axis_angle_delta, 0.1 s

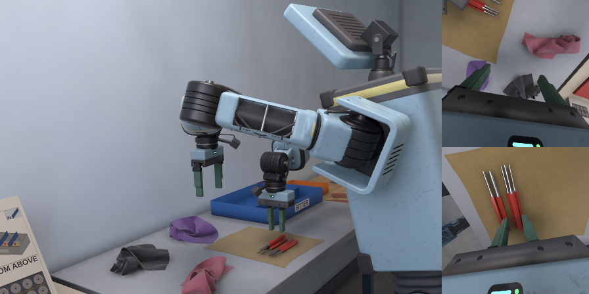R 380 -9 63, 0 0 -100, 100 1 0, 28. L 481 196 224, 0 0 -100, -15 99 0, 100. Base. Camera -379 1241 534, 61 -78 -14, -79 -61 -5

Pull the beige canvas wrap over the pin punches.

right position: -0.1 -0.5 0.8; rotation: -0.88 0.41 -0.25 0.1
left position: -1.0 -0.1 -0.7; rotation: -0.09 0.00 1.00 5.5; gripper: 9.3
base: 0.0 0.0 0.0
